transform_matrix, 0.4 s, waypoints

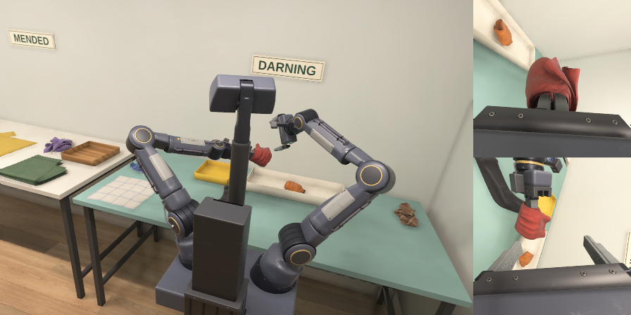R 421 -36 458, 63 54 -56, 44 34 83, 110. L 472 29 334, 63 -75 -21, -10 -35 93, 4. Base. Camera -789 -181 861, 89 22 -40, 28 -96 8
right matrix: -0.637 0.437 0.634 0.421 0.770 0.342 0.538 -0.036 0.018 0.832 -0.555 0.458; gripper: 0.110
left matrix: 0.772 -0.099 0.628 0.472 0.566 -0.345 -0.749 0.029 0.291 0.933 -0.210 0.334; gripper: 0.004
base: 0.000 0.000 0.000

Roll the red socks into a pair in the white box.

right matrix: -0.632 0.404 0.661 0.419 0.772 0.251 0.585 -0.046 0.070 0.880 -0.470 0.410
left matrix: 0.771 -0.101 0.629 0.472 0.565 -0.346 -0.749 0.029 0.293 0.933 -0.209 0.334
